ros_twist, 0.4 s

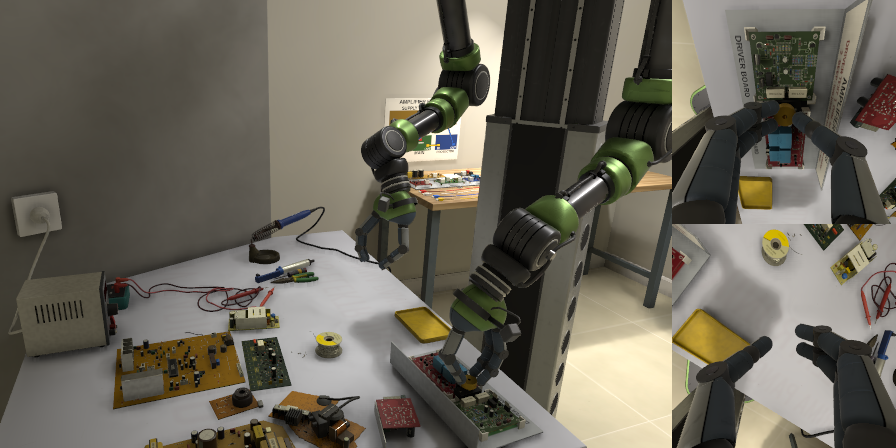R 282 -189 135, 39 -13 -91, 23 -95 23, 25, tips 0 -22 145, 12 21 146, -12 21 147. L 425 103 58, 0 1 -100, 84 -55 -1, 15, tips 0 18 145, 12 -14 147, -12 -14 147. Base. Camera 1122 371 543, -74 -59 -31, -63 78 2

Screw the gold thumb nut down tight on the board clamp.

right_twist: {linear: {x: 0.000, y: 0.000, z: 0.000}, angular: {x: 0.00, y: 0.00, z: 0.00}}
right_gripper: {position: 0.025}
right_thumb: {thumb_x: 0.000, thumb_y: 0.000, thumb_z: 0.000}
right_index: {index_x: 0.000, index_y: 0.000, index_z: 0.000}
right_middle: {middle_x: 0.000, middle_y: 0.000, middle_z: 0.000}
left_twist: {linear: {x: 0.000, y: -0.002, z: 0.002}, angular: {x: 0.00, y: 0.01, z: -0.50}}
left_gripper: {position: 0.005}
left_thumb: {thumb_x: 0.000, thumb_y: -0.014, thumb_z: -0.005}
left_index: {index_x: 0.000, index_y: 0.004, index_z: -0.003}
left_middle: {middle_x: 0.000, middle_y: 0.008, middle_z: -0.004}
cmd_vel: {linear: {x: 0.000, y: 0.000}, angular: {z: 0.000}}
